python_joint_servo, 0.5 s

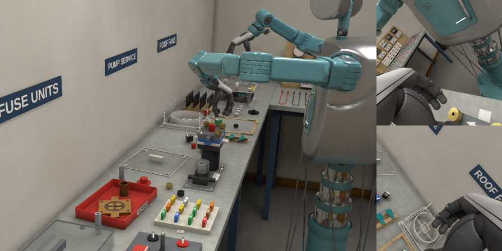R joints 81 73 -50 114 81 -81 24, 473 -340 345, 0 0 -100, 97 26 0, 36, tips 14 21 124, 24 72 125, 6 73 125. L joints 103 35 -103 84 134 -76 -87, 458 132 224, 2 0 -100, 59 80 1, 30, tips 16 -24 124, 24 -69 125, 6 -70 125. Torso joints 330. Base. Camera 190 1695 699, 23 -92 -32, -97 -26 4
right.servo_j([1.409, 1.281, -0.866, 1.997, 1.416, -1.415, 0.412])
right.gripper.move(0.036)
right.move_thumb(0.014, 0.021, 0.124)
right.move_index(0.024, 0.072, 0.125)
right.move_middle(0.006, 0.073, 0.125)
left.servo_j([1.803, 0.614, -1.796, 1.459, 2.333, -1.331, -1.514])
left.gripper.move(0.030)
left.move_thumb(0.016, -0.024, 0.124)
left.move_index(0.024, -0.069, 0.125)
left.move_middle(0.006, -0.070, 0.125)
torso.move(0.330)
base.move(0.000, 0.000, 0.000)

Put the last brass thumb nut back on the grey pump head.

right.servo_j([1.410, 1.280, -0.866, 1.997, 1.416, -1.417, 0.413])
right.move_thumb(0.015, 0.021, 0.124)
right.move_index(0.024, 0.073, 0.125)
left.servo_j([1.826, 0.850, -1.867, 1.456, 2.306, -1.115, -1.251])
left.gripper.move(0.031)
left.move_index(0.023, -0.069, 0.125)
